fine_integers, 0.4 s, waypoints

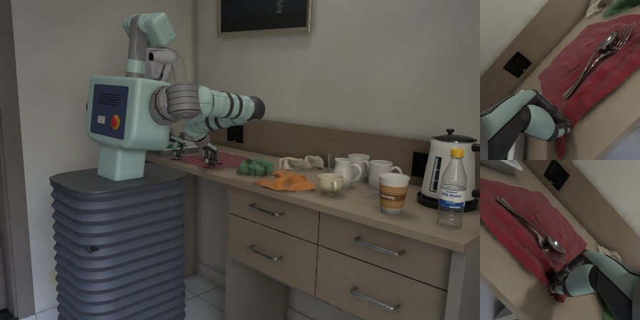R 420 45 853, 0 3 -100, 100 -1 0, 0, tips 13 35 105, 18 44 106, 4 38 104. L 426 270 852, 0 -3 -100, -100 1 0, 0, tips 12 -34 104, 18 -37 104, 3 -41 105. Base. Camera -797 -1386 1259, 68 70 -20, 72 -70 2
42007,4478,85303,-22178,-21958,-402,0,1330,3476,10544,1773,4400,10604,415,3845,10358,42573,26964,85241,21978,-22185,390,0,1166,-3409,10423,1822,-3719,10379,326,-4052,10494,0,0,0

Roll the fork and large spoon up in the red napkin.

42298,4376,85850,-22200,-21951,-357,0,1524,5832,9534,1626,2798,9906,351,3494,10152,42832,27106,85866,21977,-22157,380,0,1464,-5519,9529,1622,-2619,9779,426,-3352,10094,-6,-3,5
